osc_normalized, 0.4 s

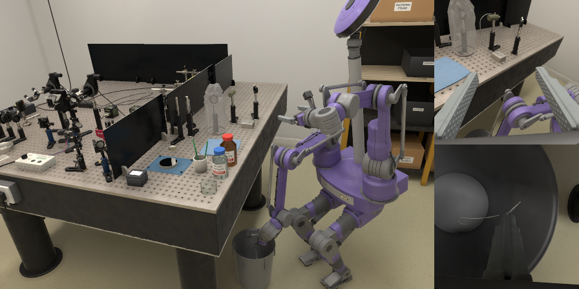R 396 -137 276, -1 -59 -81, -46 -72 53, 0. L 364 84 1106, -12 -97 -23, -97 6 26, 80. Camera 1097 1045 1576, -35 -82 -45, -90 42 -6

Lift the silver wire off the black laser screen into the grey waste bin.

[0.000, -0.001, -0.151, 0.000, 0.000, 0.000, 1.00, -0.005, 0.002, -0.152, 0.000, 0.000, 0.000, -1.00]
